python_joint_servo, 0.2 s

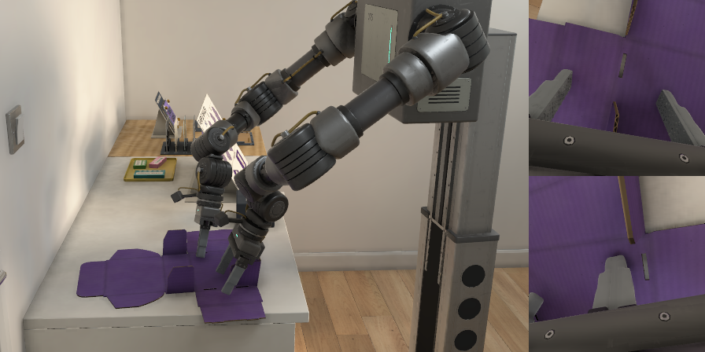R joints 46 20 -74 71 -49 -28 116, 535 -94 16, 20 30 -93, 4 -95 -30, 0. L joints 59 13 -107 87 -48 -55 151, 497 86 30, 47 0 -88, 0 -100 -1, 96. Torso joints 904. Base. Camera 679 1500 745, -18 -93 -31, -98 18 1
right.servo_j([0.804, 0.355, -1.299, 1.243, -0.850, -0.495, 2.021])
right.gripper.move(0.000)
left.servo_j([1.024, 0.232, -1.875, 1.512, -0.839, -0.956, 2.630])
left.gripper.move(0.096)
torso.move(0.904)
base.move(0.000, 0.000, 0.000)

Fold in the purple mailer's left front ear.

right.servo_j([0.794, 0.336, -1.314, 1.190, -0.826, -0.478, 1.992])
left.servo_j([1.027, 0.222, -1.980, 1.491, -0.636, -1.027, 2.552])
